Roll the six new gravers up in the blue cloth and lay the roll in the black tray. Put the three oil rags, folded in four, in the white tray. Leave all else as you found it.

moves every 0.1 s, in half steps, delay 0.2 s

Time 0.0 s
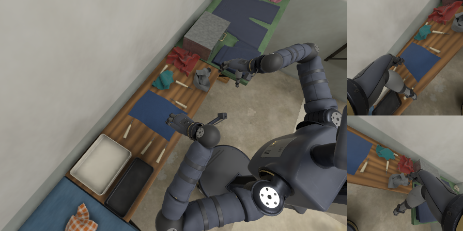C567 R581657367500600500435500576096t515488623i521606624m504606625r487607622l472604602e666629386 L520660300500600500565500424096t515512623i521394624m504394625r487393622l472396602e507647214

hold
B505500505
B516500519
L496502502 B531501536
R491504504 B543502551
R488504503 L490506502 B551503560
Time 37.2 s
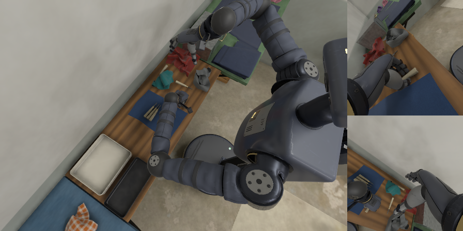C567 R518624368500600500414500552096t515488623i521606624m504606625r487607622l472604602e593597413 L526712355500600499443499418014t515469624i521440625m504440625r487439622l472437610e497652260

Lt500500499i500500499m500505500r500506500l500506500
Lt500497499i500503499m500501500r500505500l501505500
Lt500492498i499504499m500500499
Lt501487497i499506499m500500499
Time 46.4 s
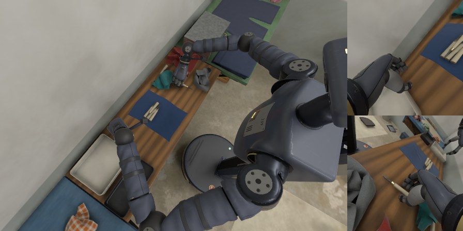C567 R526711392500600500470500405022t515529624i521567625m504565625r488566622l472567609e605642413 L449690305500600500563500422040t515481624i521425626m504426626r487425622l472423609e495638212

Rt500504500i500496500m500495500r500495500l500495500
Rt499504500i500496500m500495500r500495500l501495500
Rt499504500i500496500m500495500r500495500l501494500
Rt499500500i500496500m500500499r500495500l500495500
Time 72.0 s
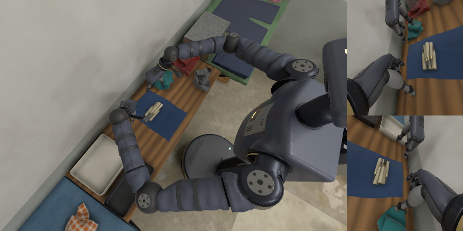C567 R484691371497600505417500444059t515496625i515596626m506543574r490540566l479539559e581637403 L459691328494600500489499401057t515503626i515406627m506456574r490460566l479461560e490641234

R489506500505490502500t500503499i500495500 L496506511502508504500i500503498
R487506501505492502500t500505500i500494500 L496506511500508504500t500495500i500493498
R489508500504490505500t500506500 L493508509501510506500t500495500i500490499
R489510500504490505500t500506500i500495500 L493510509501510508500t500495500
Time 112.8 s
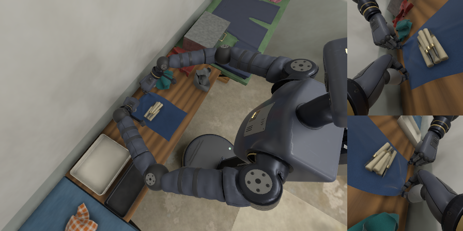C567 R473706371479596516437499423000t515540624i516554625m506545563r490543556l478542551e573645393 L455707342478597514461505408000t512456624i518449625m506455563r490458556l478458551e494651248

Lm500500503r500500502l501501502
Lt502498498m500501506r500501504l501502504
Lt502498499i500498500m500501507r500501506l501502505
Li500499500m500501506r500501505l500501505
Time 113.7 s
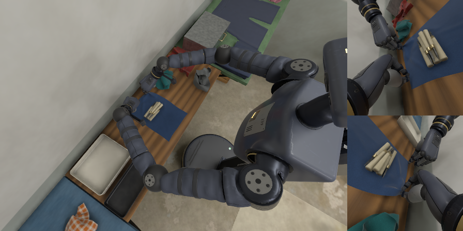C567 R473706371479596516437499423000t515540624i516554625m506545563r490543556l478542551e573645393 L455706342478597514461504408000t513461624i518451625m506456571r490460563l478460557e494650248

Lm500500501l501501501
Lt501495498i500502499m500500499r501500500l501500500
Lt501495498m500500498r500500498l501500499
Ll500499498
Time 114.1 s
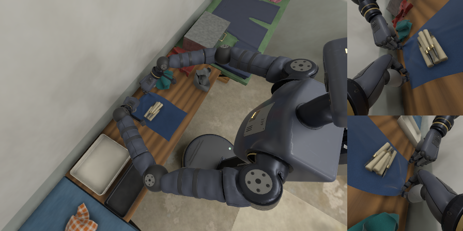C567 R473706371479596516437499423000t515540624i516554625m506545563r490543556l478542551e573645393 L455706342478597514461504408000t513460624i518449626m506456572r490460564l479461558e494650248

Lt501496499i500499500
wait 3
Li500498500m500500501r500500501l500501501
Lt501496498
hold
hold
Lt501495499i500499500m500500499r500500499l501500499
Lr500499499l501499499
Lm500500498r500499498
Lt501496498l500499499
R500498500 L501498497498498501500t502497498i501498500
R502494499 L500496496497494499500t501501499i500494501m500500502r500500502l500501501
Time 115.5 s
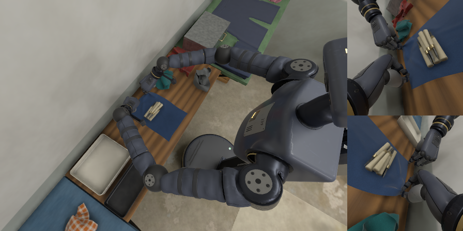C567 R473706371479596516437499423000t515540624i516554625m506545563r490543556l478542551e573645393 L455706342478597514461504408000t512461624i518451625m506456569r490459561l479460556e494650248

R504490498 L497492493496488495500t501506500i500489501m500500505r500502503l500500502
R506488499 L495490489495484493500t501508501i499483503m500500505r500501505l500500502
R507486497 L494488487495482493500i498487501r500500502l500500502
R507486497 L496488486495478493500t500505500i498494499r500500502
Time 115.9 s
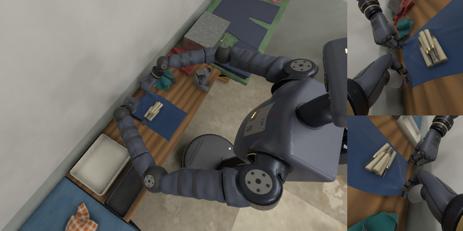C567 R473705371479596516437499423000t515540624i516554625m506545563r490543556l478542551e574645394 L455705340479597510467503406000t513464623i519445626m506457572r490460563l478460557e493649246

R507486497 L496488486494476492500t501505500i498497498r500500501
R507484497 L497488488496478491500t501503500i499499499l500501501
R507484497 L495490489498478490500t501504501i499496500
R509486496 L496492486498476490500i499497500
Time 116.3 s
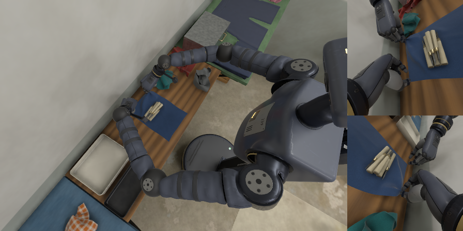C567 R475702370479596516437499423000t515540624i516554625m506545563r490543556l478542551e575643396 L454703337484599503483500401010t514471624i516435626m506456574r490460566l478460559e493647243

R510486493503500501500 L499490487500474489500t500504500i499495500
R513486494504500505500 L499490487500474489500l501500500e497490482
R515488494505500507500 L499490487500474489500t500504500i499495500
R515490494504500505500 L500490489501474491500
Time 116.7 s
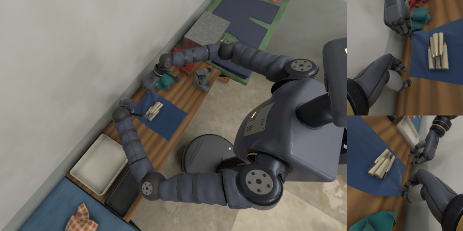C567 R477698369477596518437499423000t515540624i516554625m506545563r490543556l478542551e578642399 L453700334493600500505500400017t514476624i515430626m506456574r490460566l478461559e492646240

R512490493504500505500 L501494491501478493500t501505500i500495500
R508490494503500503500 L499496494501484493500
R507494495503500501500e503490507 L500498496500490496500i500498500
hold
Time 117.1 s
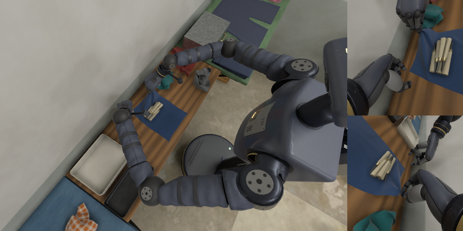C567 R480696368474594521437500423000t515540624i516554625m506545563r490543556l478542551e581641402 L454699332499600500520500402024t515480624i515425626m506456574r490460566l479461559e492645237

L500500500500498500500
Li500501500
hold
Li500499500
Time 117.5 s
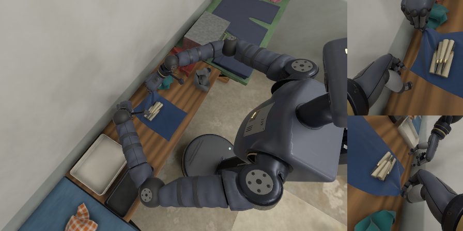C567 R480696368474594522437500423000t515540624i516554625m506545563r490543556l478542551e581640402 L454699331500600500524500403026t515481624i515424626m506456574r490460566l479461559e492645236

Lt500506502i501493501m499500509
Lt500517502i501482501m498489532
Lt500524500i504476499m499460547
Lt500523497i506481498m500447540
Lt500516497i506487498m502451519
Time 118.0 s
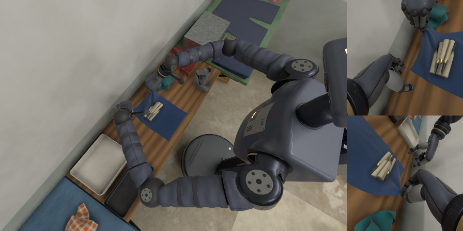C567 R480696368474594522437500423000t515540624i516554625m506545563r490543556l478542551e581640402 L454699331500600500524500403055t515497626i517407627m505446607r490460566l479461559e492645236

Lt500508498i505494499m502472503
Li503497499m501487499
hold
hold
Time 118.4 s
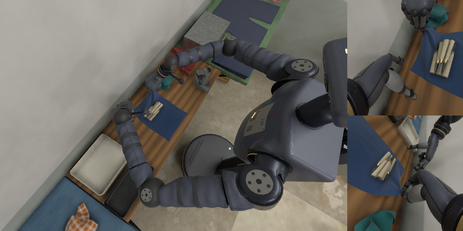C567 R480696368474594522437500423000t515540624i516554625m506545563r490543556l478542551e581640402 L454699331500600500524500403096t515512623i523395624m506396626r490460566l479461559e492645236

hold
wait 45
L501500502500498500500t500498501i500503501m500502500
L502500504500494500500t500495502i500505502m500504500
L502500506500492500500m500505500
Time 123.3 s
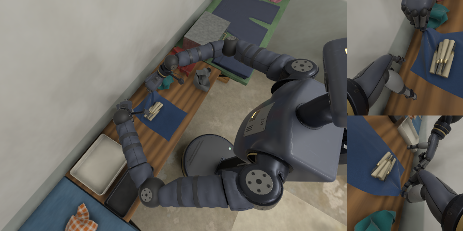C567 R480696368474594522437500423000t515540624i516554625m506545563r490543556l478542551e581640402 L453699332500600500525500403096t515512623i524394624m506394625r490460566l479461559e492646236

L502500506500490500500t500496501i500506501m500505500
L501502508500490500500t500497500i500503500m500504500
L501502508500490500500t500496500i500502499m500505500
L501502508500488500500t500496500i500502499m500504500
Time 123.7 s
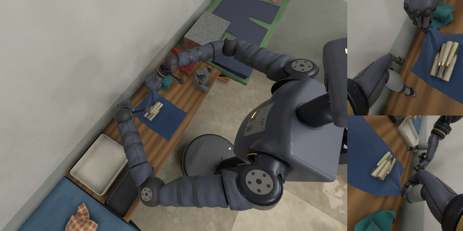C567 R480696368474594522437500423000t515540624i516554625m506545563r490543556l478542551e581640402 L454699333500600500532500405090t515506625i524402626m506400625r490460566l479461559e492646237

L502502510500488500500i500501500m500502500
L504502509500488500500t500490501i500505501m500505500r500499498l500500499
L504502509500488500500t500496500i500505500r500499500l500500501
L501504508500486500500i500504500m500505500r499500500l500500501
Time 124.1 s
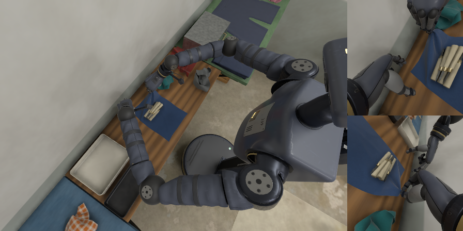C567 R480696368474594522437500423000t515540624i516554625m506545563r490543556l478542551e581640402 L454700335500600500540500408081t515501625i524404626m506405625r490460566l479461559e492647238

L501504508500486500500t500499499i500502499m500505500r500500501l500500501
L502504510500488500500t500498500i500504500m500505500
L503504512500488500500t500496500i500504500m500505500
L502504510500488500500t500496500i500505500m500504500
